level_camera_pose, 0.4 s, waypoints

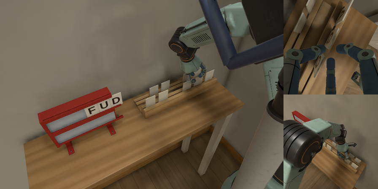R 222 634 701, 38 90 20, 47 0 -88, 24, tips 0 -20 146, 18 10 146, -17 10 146. Base. Camera 765, -3 73 68, 100 5 0
R555658425538590520547500412024t500500500i500500500m500500500 B500500500

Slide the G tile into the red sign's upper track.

R559669427538590520547500412014t500506500i496498500m504498500
